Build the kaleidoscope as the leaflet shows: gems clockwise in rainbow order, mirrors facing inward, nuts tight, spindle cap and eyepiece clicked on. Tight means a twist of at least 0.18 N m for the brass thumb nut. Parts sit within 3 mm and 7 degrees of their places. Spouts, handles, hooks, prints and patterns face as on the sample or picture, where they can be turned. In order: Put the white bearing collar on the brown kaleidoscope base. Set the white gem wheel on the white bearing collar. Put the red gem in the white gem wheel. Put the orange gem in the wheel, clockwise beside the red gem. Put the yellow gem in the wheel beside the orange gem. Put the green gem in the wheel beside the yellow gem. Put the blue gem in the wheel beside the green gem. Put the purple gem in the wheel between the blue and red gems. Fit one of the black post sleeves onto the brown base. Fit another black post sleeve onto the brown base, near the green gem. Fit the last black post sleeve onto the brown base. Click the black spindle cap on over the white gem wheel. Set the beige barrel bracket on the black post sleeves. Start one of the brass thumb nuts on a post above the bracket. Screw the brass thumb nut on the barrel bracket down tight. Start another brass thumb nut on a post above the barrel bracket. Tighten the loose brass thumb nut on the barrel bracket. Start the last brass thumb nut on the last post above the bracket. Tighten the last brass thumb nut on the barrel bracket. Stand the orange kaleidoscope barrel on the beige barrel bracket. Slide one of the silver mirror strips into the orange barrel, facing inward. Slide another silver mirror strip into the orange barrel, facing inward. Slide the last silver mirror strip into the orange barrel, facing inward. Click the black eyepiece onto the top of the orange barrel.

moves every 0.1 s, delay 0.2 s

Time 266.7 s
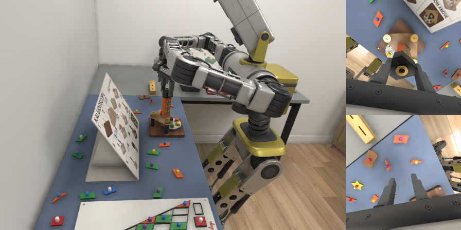C529 R496632577500600500597500477034e558580615 L501620513499600500440499580048e514565442

hold
L499504498
L498503498
hold
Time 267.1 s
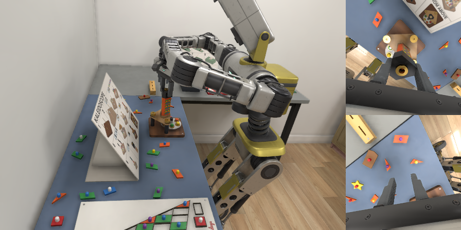C529 R496632577500600500597500477034e558580615 L501620513499600501440499580048e514565441

L499504499
L500504500
L500504500
L500503501
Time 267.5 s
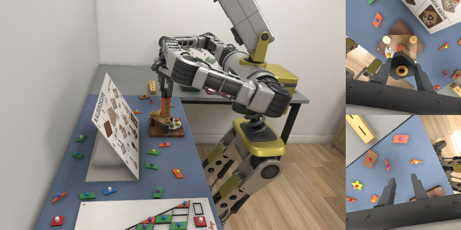C529 R496632577500600500597500477034e558580615 L500620513499600501440499580048e514565442

hold
L500504501
L500503502
L501503502
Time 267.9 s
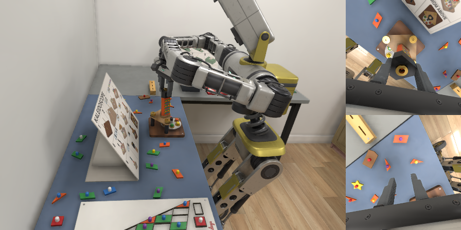C529 R496632577500600500597500477034e558580615 L500620513499600500440500580048e514565443

L501503503
L502504503
hold
L501503503
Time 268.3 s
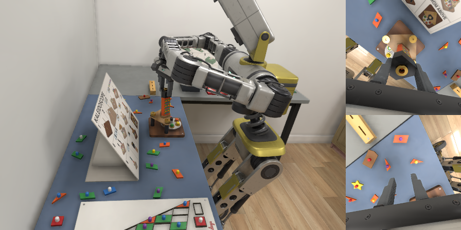C529 R496632577500600500597500477034e558580615 L500620514499600499440500580048e514565443

L502503503
hold
L502503501
L502503501
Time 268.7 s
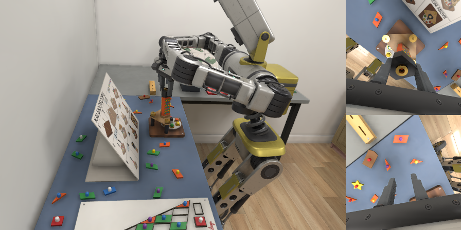C529 R496632577500600500597500477034e558580615 L500620514499600499440500580048e515565444

L503503501
hold
hold
L501503501
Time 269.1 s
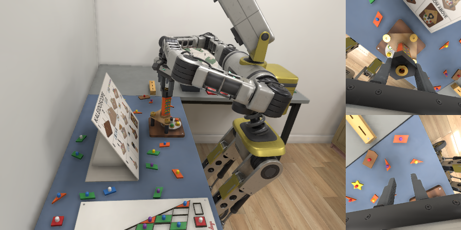C529 R496632577500600500597500477034e558580615 L501620514499600499440500580048e515565444

L501503500
L502503499
hold
L501503499
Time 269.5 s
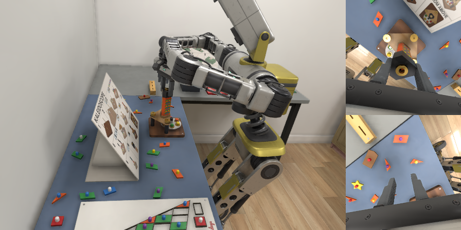C529 R496632577500600500597500477034e558580615 L501620514499600499440500580048e514565443

L501504499
L501504498
L500503498
L499503498
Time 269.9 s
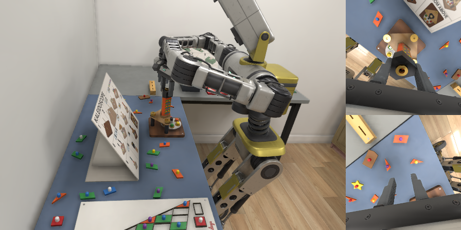C529 R496632577500600500597500477034e558580615 L501620513499600500440499580048e514565442

L498504498
L498504499
L499503500
L500503501
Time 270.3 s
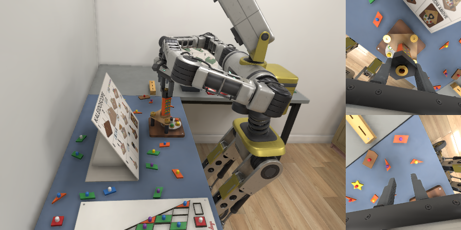C529 R496632577500600500597500477034e558580615 L501620513499600500440499580048e514565442

L501504501
L501504500500502499500
L501503500
L500503501500500499500
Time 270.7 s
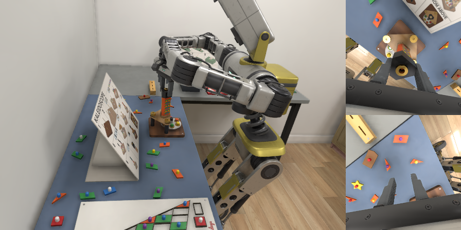C529 R496632577500600500597500477034e558580615 L500620513499600500440500580048e514565443

L500503501500497500500
hold
L501504500500500499500
L500503500500503499500
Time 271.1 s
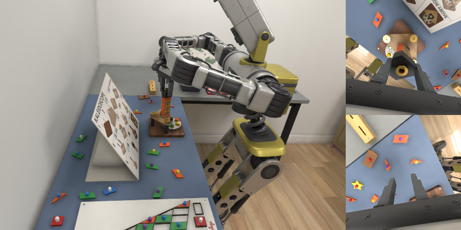C529 R496632577500600500597500477034e558580615 L501620513499600500440500580048e514565443

hold
hold
L501504500500498499500
L500504499500497499500
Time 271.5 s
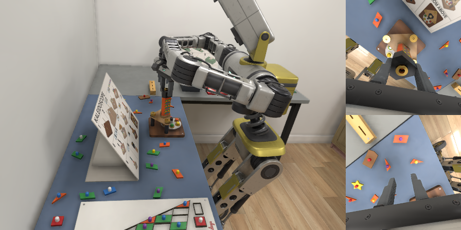C529 R496632577500600500597500477034e558580615 L501620513499600500441500581048e514565443

L500503499
L500503499500502500500
L500504499500504500500
L499503499500502499500
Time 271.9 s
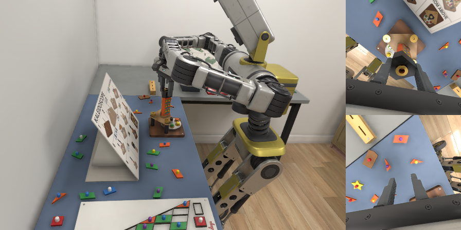C529 R496632577500600500597500477034e558580615 L501620513499600500439500579048e514565443

L500503500500498499500
L500504501500496499500
hold
L500503500500502499500
